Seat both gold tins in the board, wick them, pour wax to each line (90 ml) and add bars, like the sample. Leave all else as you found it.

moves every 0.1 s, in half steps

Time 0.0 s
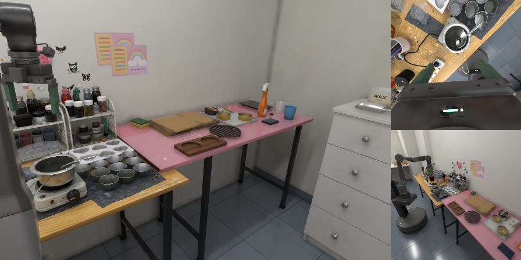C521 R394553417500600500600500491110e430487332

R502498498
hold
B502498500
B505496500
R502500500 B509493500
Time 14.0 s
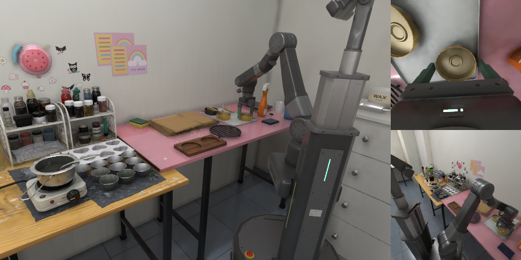C521 R590619643500600500580500560105e610501574

hold
R501498499500500500495
hold
R501500499500500500495
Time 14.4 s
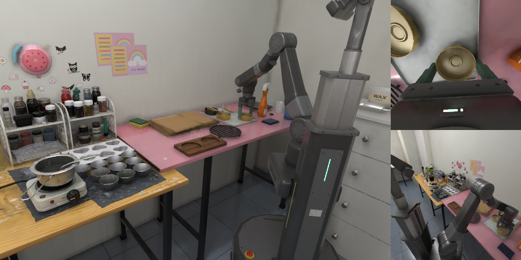C521 R590619643500600500580500560095e610501574

hold
R501498499500500500495
hold
hold
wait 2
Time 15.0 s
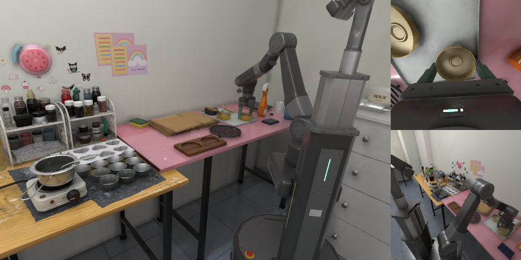C521 R590619643500600500580500560091e610501574

R496478490
R487458477500498500500
R464458444500492500500
R443474413500486500500
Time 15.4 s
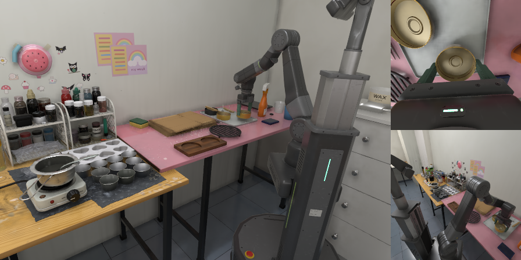C521 R586613637500600500579500562091e611498568

R431486397500482500500
R430490396499482501500
R430492396499484501500
R430490396499484501500
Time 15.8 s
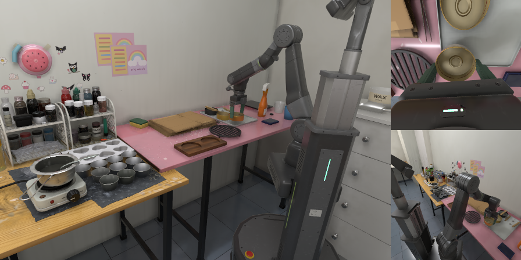C521 R569611613500600500569500572091e608493554

R430490396499482501500
R430490396499482501500
R430492396500484500500
R430492396500484500500
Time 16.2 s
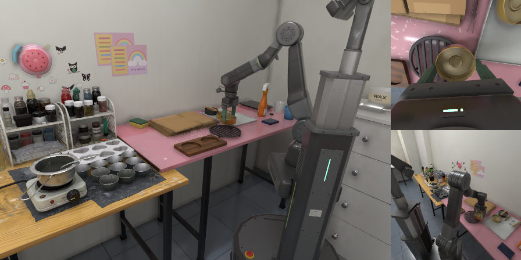C521 R554609590501600501559499580091e606491543

R430492396499484501500
R430490399499482501500
R430490399499482501500
R428492397499484501500
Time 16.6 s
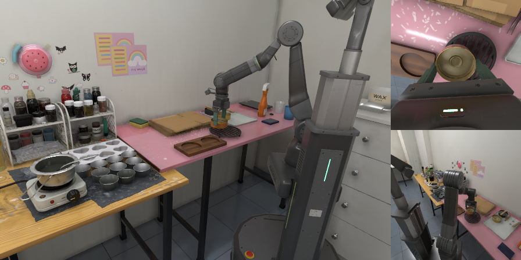C521 R539607568500600500549499587091e603491535

R428492397499484501500
R428490397499482501500
R428490397499482501500
R428492397499484501500
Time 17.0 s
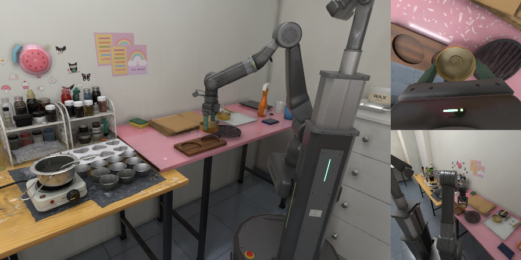C521 R524606546500600500537500593091e597493527

R428492397499484501500
R428492400500484500500
R436492409500484500500
R446496422499488501500
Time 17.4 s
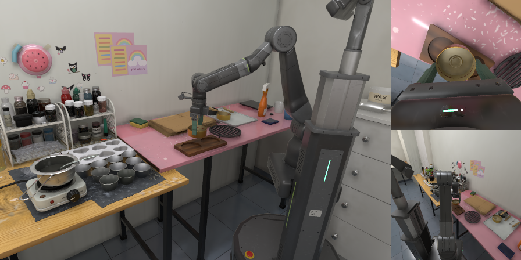C521 R509604526500600501526499596091e589497519

R461506444499490501500
R476518465
R488520484499496501500
R496518496
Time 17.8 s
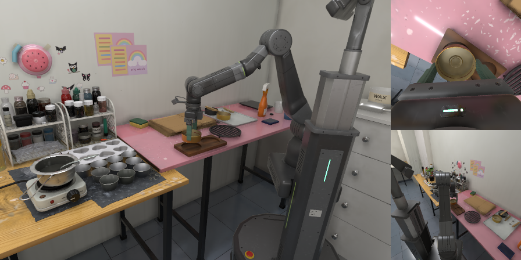C521 R504608519500600500522500597091e583500515

R501510499
R501506501
hold
hold
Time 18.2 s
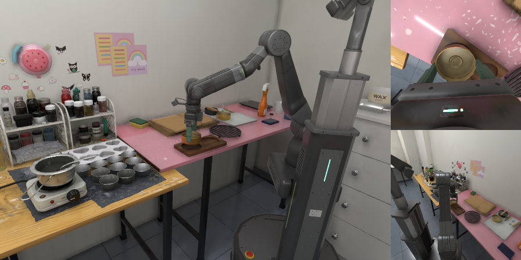C521 R504609519500600500522500597091e582501515

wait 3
R503498503
hold
R503498503
hold
hold
R503506500499500499500
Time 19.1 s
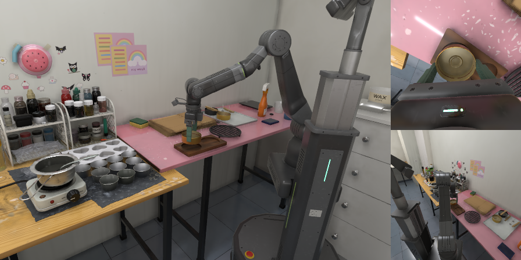C521 R504609519500600500522500597091e582501515

R504512502500500497500
R504518502500500497500
R506520500
R503520500
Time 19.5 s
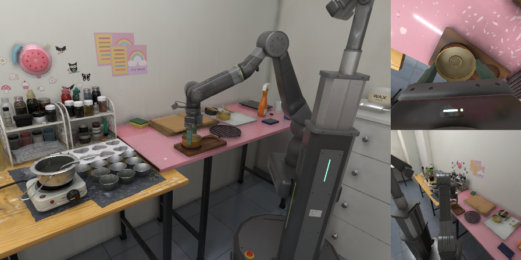C521 R505613519502600500522500597091e580502515

R501518501
R501516501
R503516500
R503514500
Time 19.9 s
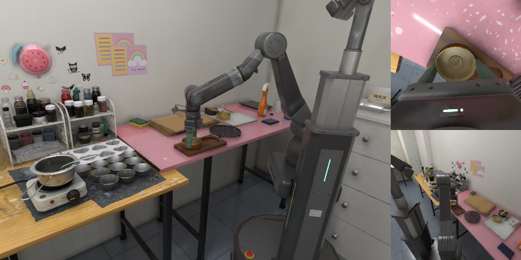C521 R505617519502600500522500597091e579503514

R501510501
hold
R501500501
R501500501
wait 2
R501500501499502499511
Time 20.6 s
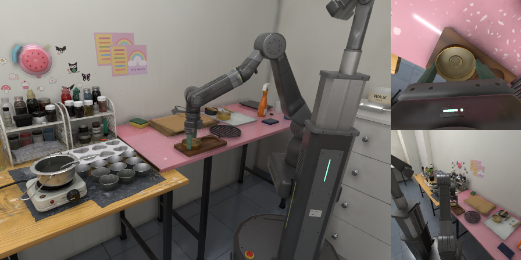C521 R504618519501600500522500598091e578504514

hold
R501500501500500500500
hold
hold
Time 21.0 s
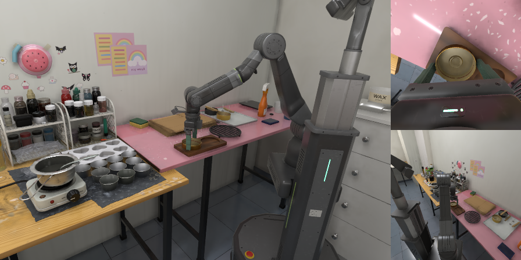C521 R504618519502600500523500597102e578504514

hold
R503476503
R505454509
R520452542500504500500
R533466579500508500500
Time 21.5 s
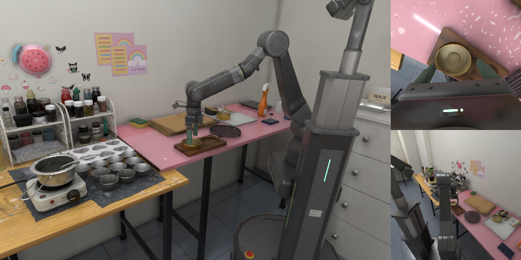C521 R506611522502600500524500597102e582501516

R542480603500512500500
R545488609500512500503
R546494610500512500500
R547494612500512500500
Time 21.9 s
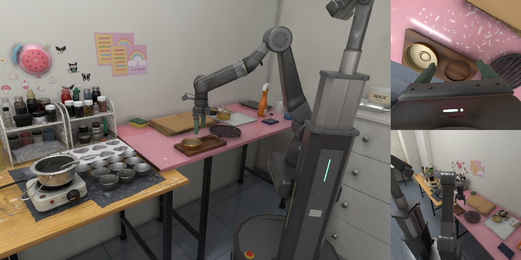C521 R515608545501600499532501595102e588497526

R547494612503512500500
R546494610503512500500
R546494610500512500500
R546494610500512500500
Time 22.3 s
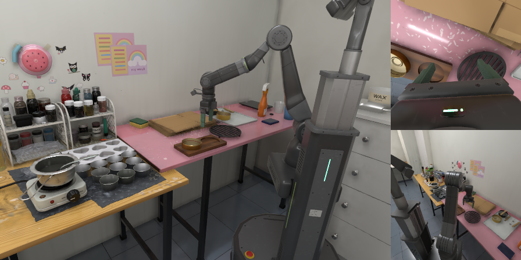C521 R525607569501600499540501592105e592496535

R546494610503512500500
R546494610503512500500
R546494610500512500500
R546494610500512500503
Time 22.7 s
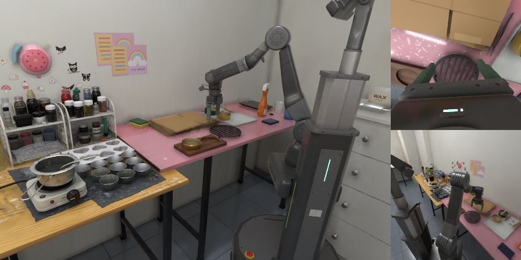C521 R533606589501600499547500588105e595496545

R548496609503512500500
R545494609503512500504
R545494609501512501500
R546494608500512500500
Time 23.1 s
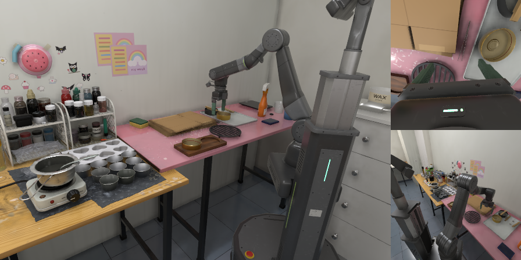C521 R544605616500600499556500583109e596499556

R542494598501510499500
R536496585501510499500
R530496567501508501500
R525496553501506501500
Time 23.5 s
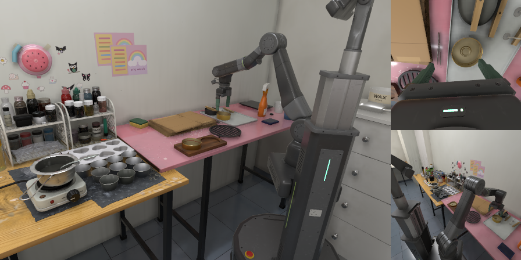C521 R552605635500600499562500579109e596503567

R517496536
R511498523501502499500
R507496513
R504498507500502500500
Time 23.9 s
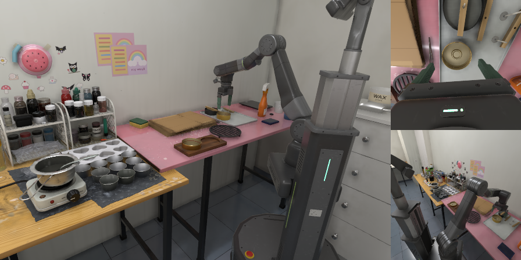C521 R554604641500600500563500577109e597504570

hold
hold
hold
hold
hold
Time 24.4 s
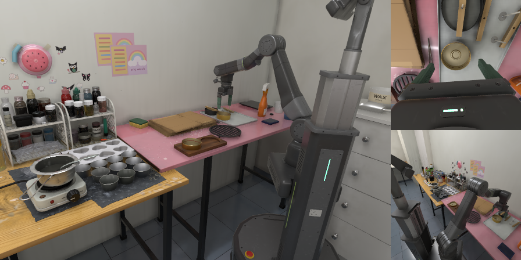C521 R554604642500600500564500577109e597505570

R502498496
hold
R502496496
hold
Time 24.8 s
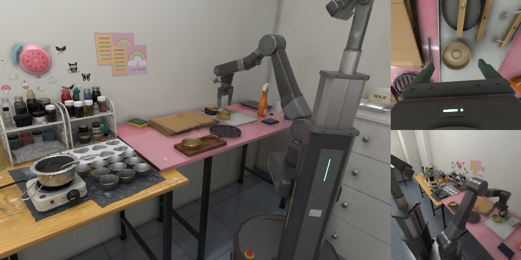C521 R554604641500600500564500577109e597504570

hold
hold
R503512497
R503528497
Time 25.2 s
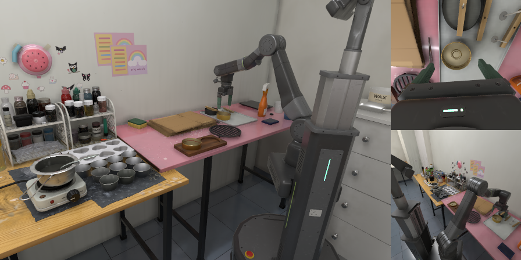C521 R554605641500600500564500577109e596505570

R501544499501500501500
R501552499
R504546499
R504536499501500499500
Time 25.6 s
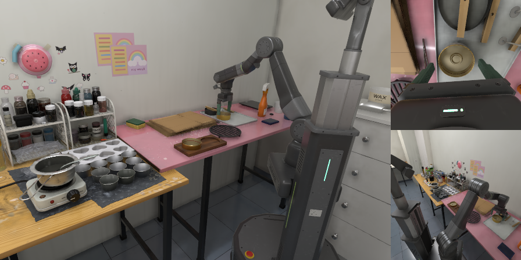C521 R554615641500600500564500577109e594507573

R501524499
R500514497
R501506499
hold
